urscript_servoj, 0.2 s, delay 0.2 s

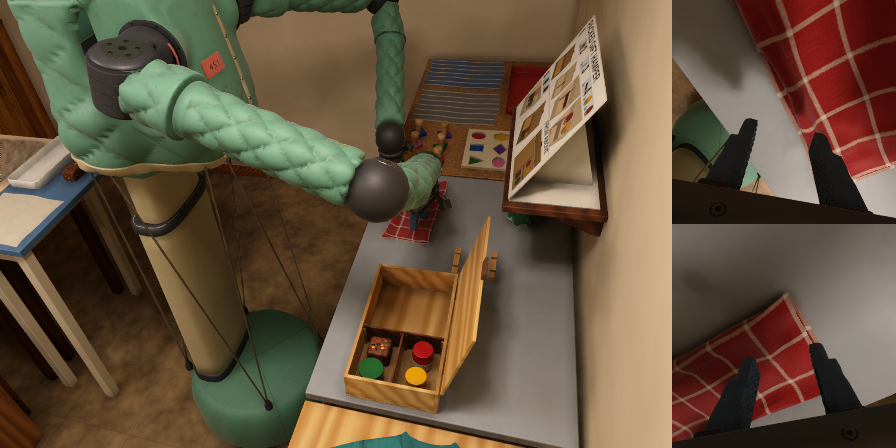R joints 75 11 -118 94 78 -56 -69, 597 141 66, -10 9 -99, -39 -92 -4, 44. L joints 66 55 -115 121 -130 62 -52, 498 252 66, 2 -1 -100, 74 -67 2, 46. Torso joints 933. Base. Camera 800 -1072 1129, -27 71 -65, 96 28 -10
servoj([1.3111, 0.1921, -2.0581, 1.6378, 1.3536, -0.9846, -1.2108]) # right
rq_move(153) # right
servoj([1.1603, 0.9601, -2.0058, 2.1098, -2.2665, 1.0738, -0.9126]) # left
rq_move(149) # left
set_torso([0.933])
set_base([0.000, 0.000, 0.0000])

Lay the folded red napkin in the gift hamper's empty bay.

servoj([1.3257, 0.1587, -2.0536, 1.5376, 1.5167, -1.0475, -1.8228]) # right
rq_move(146) # right
servoj([1.2101, 0.7680, -2.0303, 2.0670, -2.2209, 1.1207, -1.1761]) # left
set_base([0.000, 0.000, -0.0003])
